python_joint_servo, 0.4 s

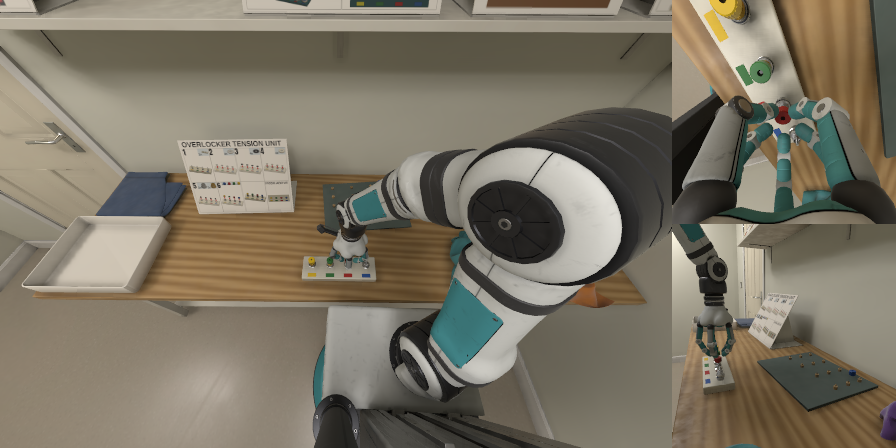R joints -29 6 141 0 33 104, 350 162 95, 0 0 -100, 27 -96 0, 30, tips 0 -24 146, 22 -7 146, 13 19 146, -13 18 146, -21 -7 146. Torso joints 668. Camera 12 191 782, 57 3 -82, 5 -100 0
arm.servo_j([-0.508, 0.102, 2.454, -0.005, 0.584, 1.815])
arm.gripper.move(0.030)
arm.move_thumb(0.000, -0.024, 0.146)
arm.move_index(0.022, -0.007, 0.146)
arm.move_middle(0.013, 0.019, 0.146)
arm.move_ring(-0.013, 0.018, 0.146)
arm.move_little(-0.021, -0.007, 0.146)
torso.move(0.668)

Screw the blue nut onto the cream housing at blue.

arm.servo_j([-0.419, 0.142, 2.354, -0.002, 0.648, 1.373])
arm.gripper.move(0.032)
arm.move_thumb(0.000, -0.024, 0.147)
arm.move_index(0.022, -0.007, 0.147)
arm.move_middle(0.014, 0.019, 0.147)
arm.move_ring(-0.014, 0.019, 0.147)
arm.move_little(-0.023, -0.007, 0.146)
